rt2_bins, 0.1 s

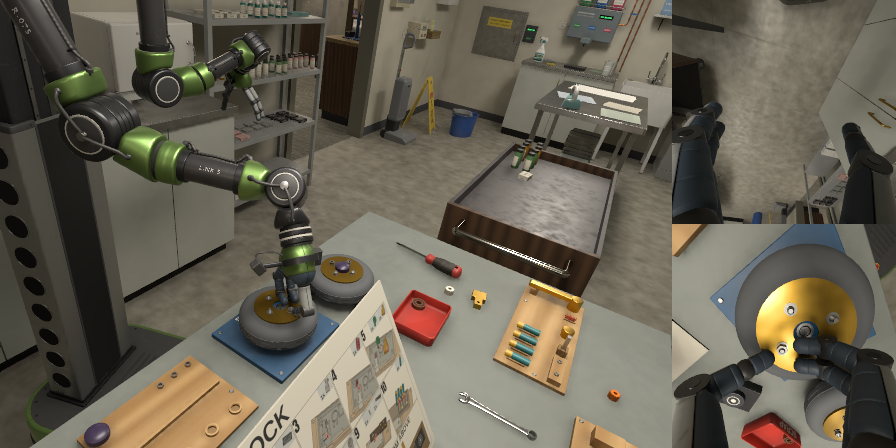R 618 -220 76, 0 0 -100, -66 75 0, 18, tips 0 -18 130, 12 17 130, -12 16 130. L 166 550 194, 4 13 -99, -98 17 -1, 126, tips 0 75 145, 12 -74 147, -12 -74 147. Base. Camera 781 -837 648, -14 85 -50, 97 23 12

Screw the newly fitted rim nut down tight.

0 128 128 128 128 128 128 218 128 128 128 128 128 128 128 128 128 128 128 128 128 128 128 0 128 128 128 128 128 128 128 128 128 128 128 128
